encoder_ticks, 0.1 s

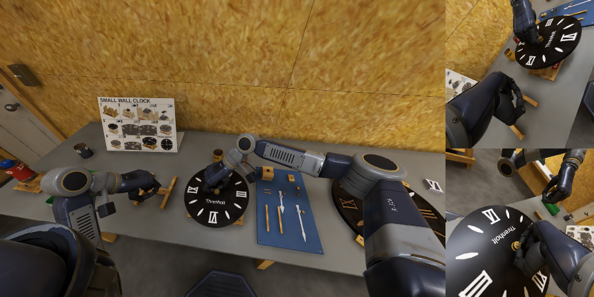R joints 14 80 -94 79 113 -61 -59, 407 83 110, -1 2 -100, -42 91 2, 3, tips 16 34 106, 18 59 108, 6 45 70, -10 42 62, -22 41 56. L joints 87 24 -46 126 60 -113 -36, 331 303 144, 0 0 -100, -82 57 0, 0, tips 17 -40 106, 20 -51 108, 6 -44 68, -10 -41 60, -22 -40 55. Torso joints 650. Base. Camera 115 13 635, 70 10 -70, 15 -99 0
2204,2964,981,2946,3338,1352,1376,3,16,34,106,18,59,108,6,45,70,-10,42,62,-22,41,56,3036,2322,1522,3477,2735,763,1639,0,17,-40,106,20,-51,108,6,-44,68,-10,-41,60,-22,-40,55,650,0,0,2048

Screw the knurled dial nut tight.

2206,2962,979,2949,3337,1353,1378,8,18,31,106,17,64,108,6,45,69,-10,42,62,-22,41,57,3036,2322,1522,3478,2736,763,1639,1,18,-42,105,20,-48,107,6,-44,68,-10,-41,59,-21,-40,55,650,0,0,2048
